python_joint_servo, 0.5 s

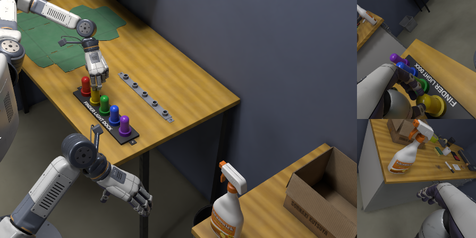R joints 81 53 -49 107 -115 98 -137, 563 -271 306, 0 0 -100, 100 0 0, 96, tips 15 -12 123, 21 106 124, 4 106 125, -13 107 122, -28 104 102. L joints 70 115 -87 122 126 -53 -70, 299 420 100, 2 0 -100, -50 87 -1, 11, tips 15 -33 124, 24 -60 125, 6 -59 121, -10 -40 65, -21 -39 58. Torso joints 645. Base. Camera 747 -1085 1393, -5 73 -69, 99 12 5
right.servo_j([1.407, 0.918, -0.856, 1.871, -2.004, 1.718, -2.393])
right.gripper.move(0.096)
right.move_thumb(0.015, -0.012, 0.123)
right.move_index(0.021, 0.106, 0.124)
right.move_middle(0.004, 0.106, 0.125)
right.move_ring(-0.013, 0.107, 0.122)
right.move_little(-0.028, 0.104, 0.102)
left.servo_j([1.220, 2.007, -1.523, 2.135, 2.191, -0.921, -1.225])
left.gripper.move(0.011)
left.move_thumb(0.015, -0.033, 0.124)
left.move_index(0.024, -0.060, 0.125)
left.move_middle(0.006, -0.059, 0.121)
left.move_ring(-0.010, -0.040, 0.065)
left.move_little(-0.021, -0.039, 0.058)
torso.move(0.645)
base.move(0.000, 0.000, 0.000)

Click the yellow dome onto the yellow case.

right.servo_j([1.411, 0.915, -0.856, 1.870, -2.003, 1.722, -2.393])
left.servo_j([1.223, 2.027, -1.488, 2.138, 2.199, -0.970, -1.208])
left.gripper.move(0.014)
left.move_thumb(0.015, -0.032, 0.124)
left.move_index(0.023, -0.063, 0.125)
left.move_middle(0.006, -0.063, 0.125)
left.move_ring(-0.010, -0.040, 0.064)
torso.move(0.644)
